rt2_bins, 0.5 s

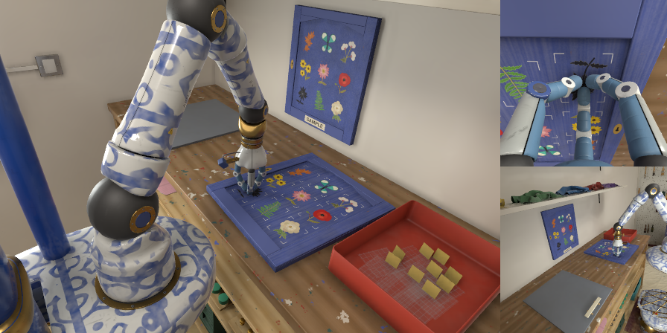R 441 157 31, 1 2 -100, 55 84 2, 7, tips 0 -11 146, 10 6 146, -9 6 146. Base. Camera -29 -462 593, 51 68 -53, 81 -59 3

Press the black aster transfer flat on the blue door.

0 129 125 126 128 128 128 255 128 133 126 121 124 124 134 124 124 128 128 128
